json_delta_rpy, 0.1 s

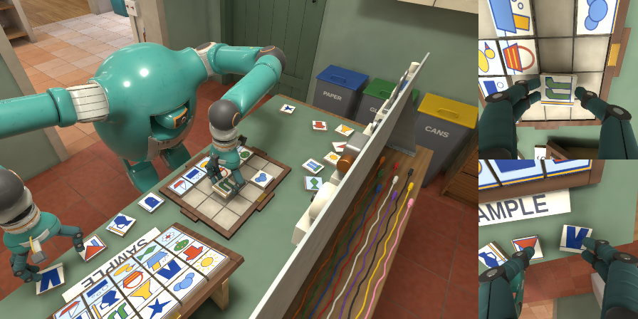R 414 -487 67, -1 1 -100, -6 -100 -1, 73, tips 0 -46 146, 12 45 147, -12 45 147. L 503 -63 62, 0 1 -100, 100 6 0, 51, tips 0 34 145, 12 -34 147, -12 -34 147. Base. Camera 907 -423 657, -51 52 -68, 70 71 2

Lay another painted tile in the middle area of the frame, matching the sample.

{"right": {"position": {"x": 0.2, "y": -10.9, "z": -4.4}, "rotation": {"roll": 0.4, "pitch": 0.2, "yaw": -3.1}, "grip": 0.59}, "left": {"position": {"x": 0.7, "y": -2.5, "z": -1.3}, "rotation": {"roll": -0.1, "pitch": 0.0, "yaw": 0.6}, "grip": 0.28}}
